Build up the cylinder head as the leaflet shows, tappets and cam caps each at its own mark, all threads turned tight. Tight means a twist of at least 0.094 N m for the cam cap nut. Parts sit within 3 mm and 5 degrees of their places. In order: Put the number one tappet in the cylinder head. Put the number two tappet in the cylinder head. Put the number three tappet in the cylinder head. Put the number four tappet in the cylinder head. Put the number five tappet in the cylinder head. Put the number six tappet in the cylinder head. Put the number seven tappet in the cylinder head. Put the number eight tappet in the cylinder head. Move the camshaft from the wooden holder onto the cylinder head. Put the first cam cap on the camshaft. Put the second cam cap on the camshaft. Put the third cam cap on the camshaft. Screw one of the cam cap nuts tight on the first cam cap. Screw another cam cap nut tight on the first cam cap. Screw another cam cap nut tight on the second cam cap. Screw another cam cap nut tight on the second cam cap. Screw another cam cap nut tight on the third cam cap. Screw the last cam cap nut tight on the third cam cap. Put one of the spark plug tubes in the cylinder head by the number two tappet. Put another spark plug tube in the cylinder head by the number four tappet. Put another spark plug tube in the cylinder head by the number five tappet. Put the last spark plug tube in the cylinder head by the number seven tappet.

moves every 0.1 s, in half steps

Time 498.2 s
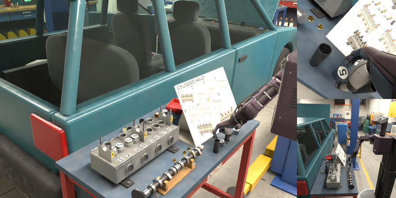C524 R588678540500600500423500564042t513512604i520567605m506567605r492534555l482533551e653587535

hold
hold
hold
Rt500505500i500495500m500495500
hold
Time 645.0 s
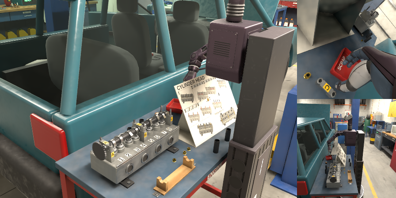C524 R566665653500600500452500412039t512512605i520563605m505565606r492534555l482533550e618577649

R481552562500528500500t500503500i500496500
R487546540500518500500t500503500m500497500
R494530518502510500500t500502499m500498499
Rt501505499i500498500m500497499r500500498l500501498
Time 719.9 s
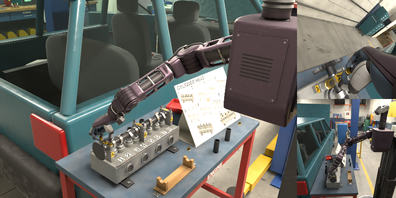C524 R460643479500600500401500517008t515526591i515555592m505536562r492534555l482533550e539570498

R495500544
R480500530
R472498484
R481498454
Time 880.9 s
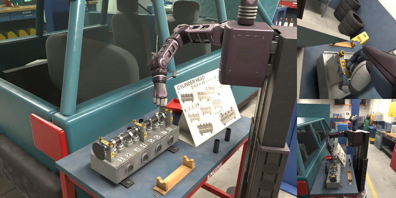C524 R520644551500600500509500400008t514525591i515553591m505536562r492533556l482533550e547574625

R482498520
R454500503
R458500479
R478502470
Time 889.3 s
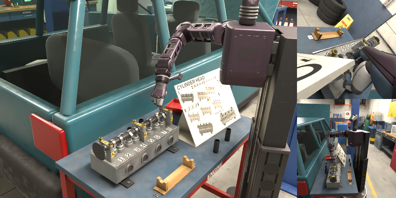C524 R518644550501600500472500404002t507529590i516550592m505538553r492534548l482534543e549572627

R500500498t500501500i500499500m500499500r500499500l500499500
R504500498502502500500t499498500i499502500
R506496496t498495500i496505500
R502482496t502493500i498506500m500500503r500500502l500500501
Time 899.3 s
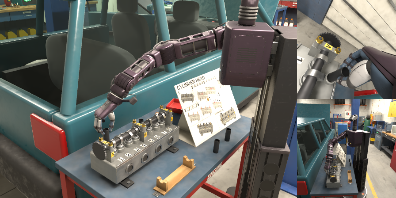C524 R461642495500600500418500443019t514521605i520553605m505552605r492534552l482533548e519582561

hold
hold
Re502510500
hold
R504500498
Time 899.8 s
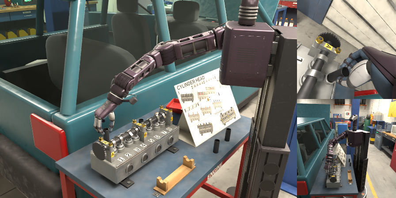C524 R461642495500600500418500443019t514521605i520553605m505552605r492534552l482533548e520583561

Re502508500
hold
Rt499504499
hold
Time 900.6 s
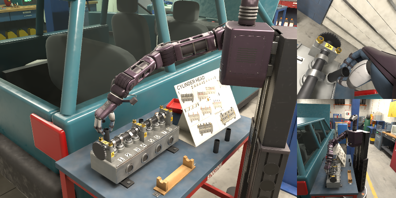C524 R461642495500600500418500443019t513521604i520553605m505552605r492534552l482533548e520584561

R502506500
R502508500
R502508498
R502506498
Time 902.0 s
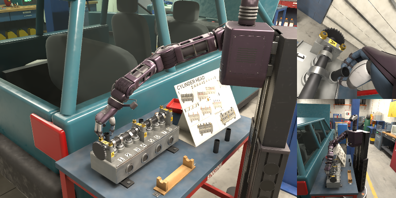C524 R461647495500600500418500443019t513521604i520553605m505552605r492534552l482533548e521587559

R504500498t501504499
hold
hold
hold
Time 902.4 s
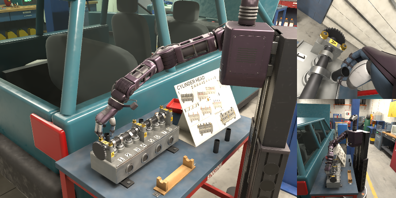C524 R461647495500600500418500443019t514521604i520553605m505552605r492534552l482533548e521587559

Rt500502500m500499499
Rt499500500i500499500m500499500
Rt500498500i500502500m500502500
Rt500496500i500505500m500504500
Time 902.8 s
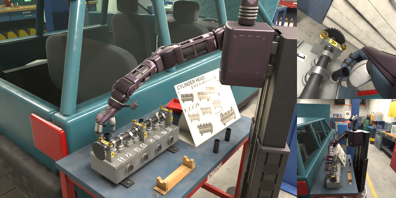C524 R461647495500600500418500443021t513520605i520553605m505553606r492534552l482533548e521587559

Rt500491500i500510500m500513500r500500501l500500501
Rt500494500i500509500r500500502
Rt500497500m500508500r500499502
Rm500502500r500500502l500500501
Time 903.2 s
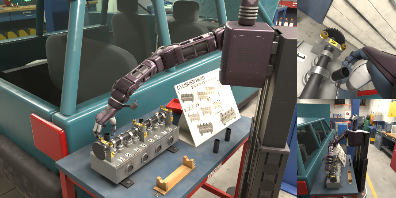C524 R461647495500600500418500443038t513513605i520563605m506565606r492534554l482533548e521587559

Rl500500501
Rt499500500r500500501l500500501
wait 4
R502482500
R502456500
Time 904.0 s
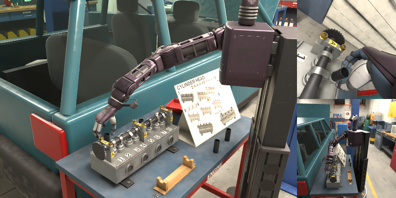C524 R461645495500600500418500443039t512513605i520564605m506565606r492534555l482533550e521586560

R506424508
R514404524
R525412550500494500500
R537448579500484500500
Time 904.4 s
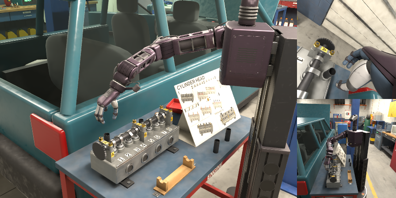C524 R463631499500600500419500442039t512513605i520564605m506565606r492534555l482533550e519579569

R544492599500476500500
R548524605500476498500
R548544605500478498500
R548552601500478498500
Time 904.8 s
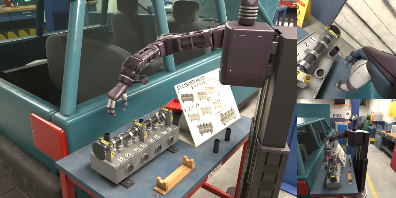C524 R472634521500600500429500429039t512513605i520564605m506565606r492534555l482533550e524580591

R546554599500480500500
R546552599502480500500
R546554599502480498500e553508577
R546552599500480498500
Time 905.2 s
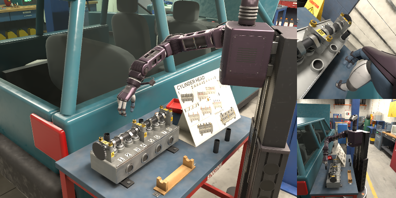C524 R481644540500600500439500420039t512513605i520564605m506565606r492534555l482533550e533584608

R546552599500480498500
R546550597500480500500
R546552597502480500500
R544552599502480500500
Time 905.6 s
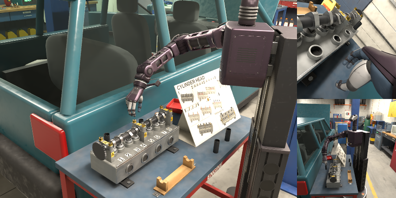C524 R488653557500600500449500414039t512513605i520564605m506565606r492534555l482533550e545586619

R539552587500482500500
R531552567500486500500
R519542538500490500500
hold
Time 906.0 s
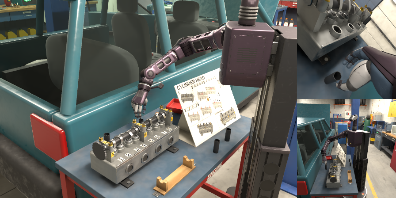C524 R494663571500600499458500409039t512513605i520564605m506565606r492534555l482533550e553590624

R502506502
hold
hold
R498516498
R498536496502502502500
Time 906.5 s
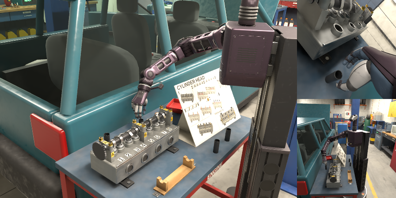C524 R494664571500600500458500409039t512513605i520564605m506565606r492534555l482533550e553591623

R498546496e492520484
R500542496
R500526498
hold
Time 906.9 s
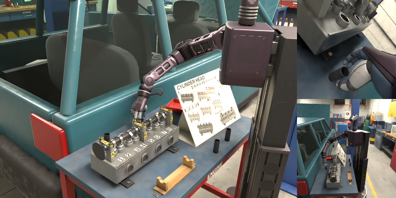C524 R494672571500600500457500410039t512513605i520564605m506565606r492534555l482533550e552595621

hold
hold
Rt500505500i500496501m500494500
hold
Rt500505500i500495500m500494500
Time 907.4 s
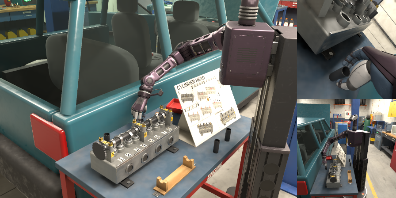C524 R494672571499600500457500410032t512517605i520561606m506561606r492534555l482533550e552595621

Rt500505500i500493500m500494500
Rt500504500i500493500m500494500
Rt500504500i500494500m500494500
Rt500505500i500493500m500494500
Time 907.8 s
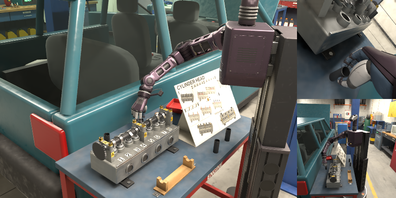C524 R494672571499600500457500410022t512521605i520555606m505555606r492534555l482533550e552595621

Rt500501500i500498500
Rt500504499i499497499m500498499
Rt501504499r500500499l501500499
R500496498t501505499r500500498l501500498
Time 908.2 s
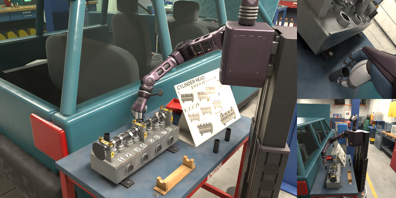C524 R494672571499600500457500410019t512521605i520553606m506552606r492534555l482533549e552595621

R500470494
R496438486
R491414464
R483406440
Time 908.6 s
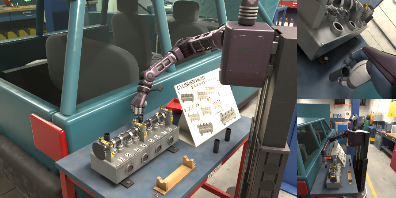C524 R493663569499600501457500410019t513521605i520553606m506553606r492534553l482533548e551590623

R473414414500498498500e452460479
R468428399e439468461
R466436389e433470449
R468438389
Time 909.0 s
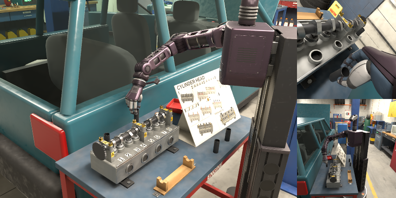C524 R487649551500600501458501409019t513521605i520553606m506553606r492534553l482533548e540583616

R468436391
R468438393
R468438393
R468442391
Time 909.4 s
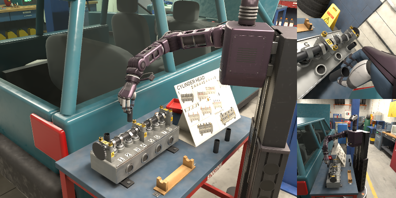C524 R481637531501600501458501409019t513521605i520553606m506553606r492534553l482533548e529579603

R468466391e453484413
R470496399498500500500e461500409
R481532432
R491552464
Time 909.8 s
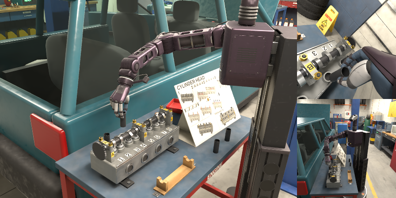C524 R476635513501600500458500409019t513521605i520553606m506553606r492534553l482533548e522578587

R500544492500500502500
Rt499504499i500498499r500501499
hold
hold
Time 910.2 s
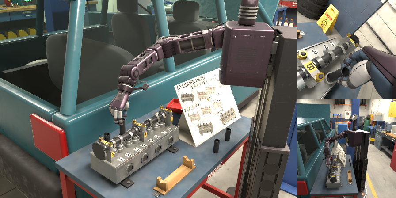C524 R475640512500600500458500409019t512521605i520553605m506553606r492535552l482533548e522582585

hold
R500502496
R500504496
R502508496
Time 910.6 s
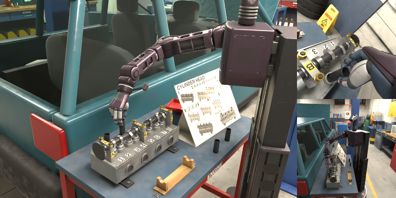C524 R475641512500600500458500409019t512521605i520553605m506553606r492535552l482533548e522582585

R502508498
hold
R502502498t501504499
hold
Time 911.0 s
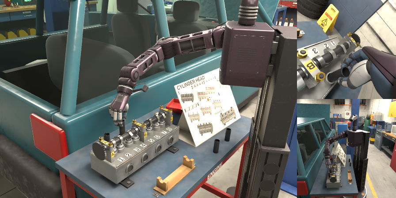C524 R475642511500600500458500409019t512521605i520553605m506553606r492535552l482533548e522583585

hold
hold
R502500498
R502502500
R502506500
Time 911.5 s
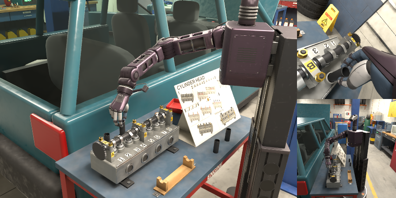C524 R475642511500600500458500409019t512521604i520553605m506553606r492535552l482533548e522583585

R502508500
R502510498
R502510498
hold
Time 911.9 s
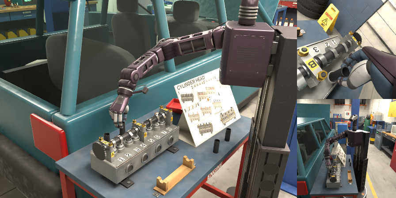C524 R475644512500600500458500409019t512521604i520553605m506553606r492535552l482533548e523584584

hold
hold
R502502498
R502506496
R504510496
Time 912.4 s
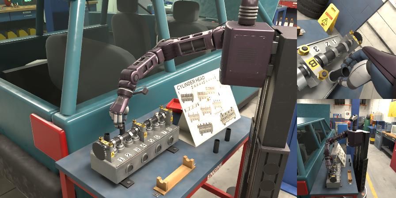C524 R475645512500600500458500409019t512521604i520553605m506553606r492535552l482533548e523585584

R504510496
R504510496t502504500
hold
R502504498
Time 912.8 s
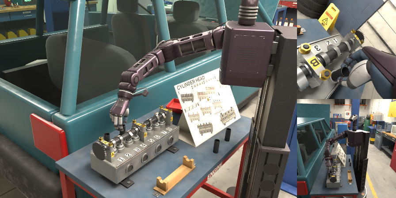C524 R475647511500600500458500409020t513521605i520553605m506553606r492535552l482533548e523586584

R502500498
hold
hold
Rt500502500i500499500m500499500
Rt499500500i500499500m500499500
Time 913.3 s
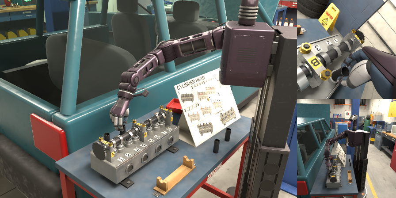C524 R476647511500600500458500409019t514521605i520553605m506553606r492535552l482533548e523586584

Rt500498500i500502500m500502500
Rt500496500i500504500m500505500
Rt500490499i500512499m500513499r500500501l500500501
Rt500494500i500510500m500511500
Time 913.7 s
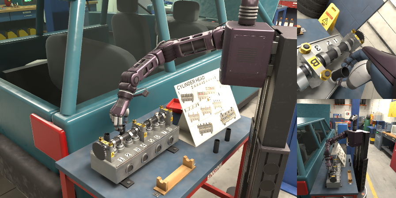C524 R476647511500600500458500409026t513518605i521556606m506556606r492535552l482533548e523586584

Rm500507500r500499502
Rt500501500i499502500r500500502l500500502
hold
Rr500500501
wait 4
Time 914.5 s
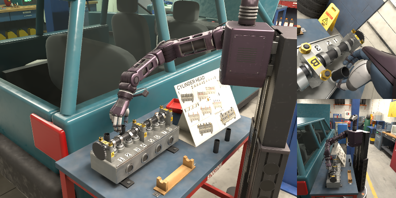C524 R476647511500600500458500409038t513514605i520565605m506565606r492534555l482533550e523586584

R502482498
R502452498
R502428498e490454514
R502422498
